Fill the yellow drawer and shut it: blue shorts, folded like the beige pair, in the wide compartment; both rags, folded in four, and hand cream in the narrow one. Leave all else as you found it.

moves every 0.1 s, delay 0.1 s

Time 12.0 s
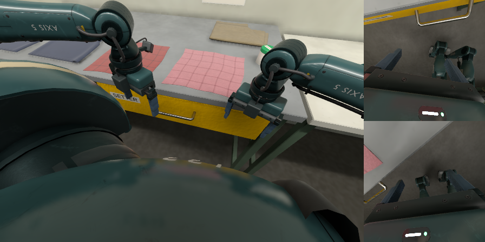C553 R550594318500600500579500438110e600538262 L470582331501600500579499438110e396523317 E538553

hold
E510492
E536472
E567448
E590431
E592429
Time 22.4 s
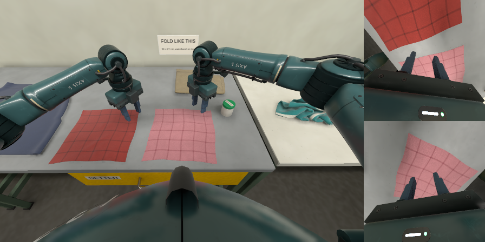C548 R519603361500600500554500416044e577543314 L455600351499600499553501585043e399560300 E500548

R514512516500518499500 L518516531501482500500
R514512517500518500500 L518516532500482500500
R515511517500517501500 L517516531500483499500
R515511517501517500500 L517516531501482499500
R515511517501517500500 L518516532501482499500
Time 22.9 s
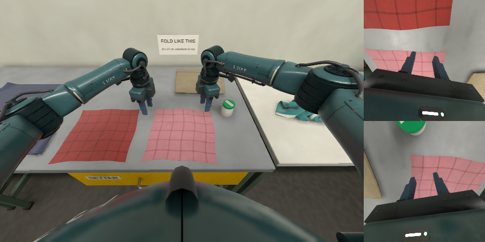C548 R527609370500600500524500403044e576546314 L465608367499600499523501597043e416561308 E500548

R515512516500517500500 L518516533501482499500
R513510514500515500500 L515515527500485500500
R507505508 L508509515500492500500
R502501502501502500500
hold
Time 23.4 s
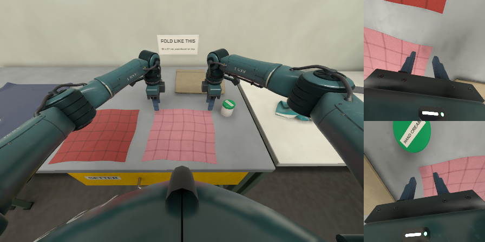C548 R533614377500600500501500400044e573549314 L472613379499600499499501600043e435560314 E500548

hold
hold
R499509499 L499509501
R499517498 L498516501
R499523498 L498521501
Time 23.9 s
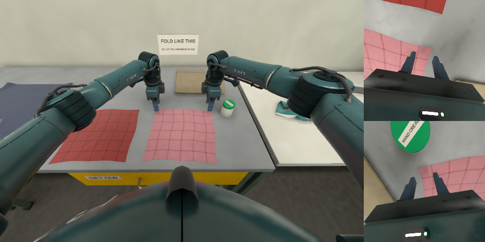C548 R533617376500600500501500400044e573550314 L471617380500600500500500600043e435561313 E500548

R499521499 L498519501
R499515498 L499514500
R499509499 L499508500
R500506500 L500506500
R500505500 L500506500
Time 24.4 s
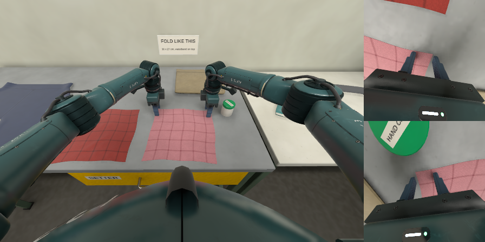C548 R532624376500600500501500400044e572554314 L471623380500600500500500600044e437563313 E500548

R500504500 L500507500
hold
hold
R500503501499500500460 L500506500501500500460
R500503501499500500460 L500506500501500500460
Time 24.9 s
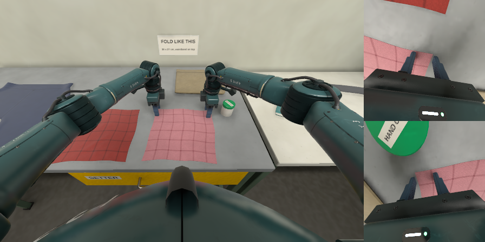C548 R532625376500600500501500400044e572554314 L471623380500600499500501600043e437563313 E500548

R500503500500501500460 L499506500500499500460
R500503501500501500490 L498506501500499500500
R501503501500500500490
R500503501500500500490
R500503500500500500490
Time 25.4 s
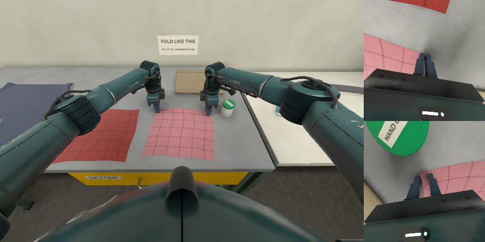C548 R532625376500600500501500400018e571554314 L471623380500600500499500600003e437563313 E500548

R500503501500500500493 L499506499
R501503500500500500494
R501503500500500500495
hold
hold
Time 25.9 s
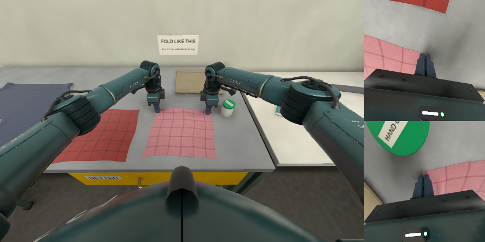C548 R532625376500600500501500400003e571554314 L471623380500600500499500600002e437563313 E500548

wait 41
L499505499
hold
hold
L499504499
hold
hold
hold
R500492496502500500500 L499492495502500500500
R500482491504500500500 L498481490504500500500
R499476488505500500500 L498475486505500500500
R499477485505500500500 L499477484504500500500
R499480484505500500500 L499480483504500500500
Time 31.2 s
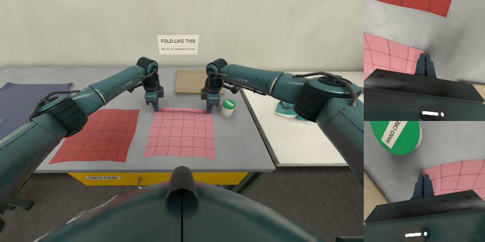C548 R532619373500600505501505400003e579551313 L471616377500600505499495600002e427563311 E500548

R499481483505500500500 L499481482504500500500
R498482482504500500500 L499481481505500500500e479502492
R499483481504500500500 L499482480505500500500
R499484480504500500500 L498484479504500500500
R499485480505500500500 L499485479504500500500
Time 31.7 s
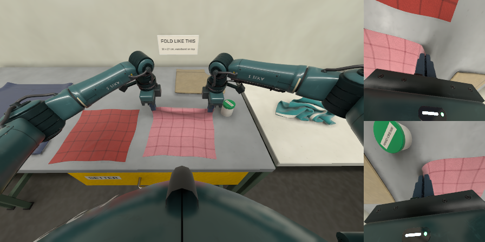C548 R531608363500599514501514401003e590545309 L470606367500599514500486599002e415563307 E500548

R498486478505500500500 L499486478505500500500
R498488477504500500500 L499488477505500500500
R498492477504500500500 L499492475504500500500
R498498477505500500500 L499497475504500500500
R499504476505500500500 L498503475504500500500
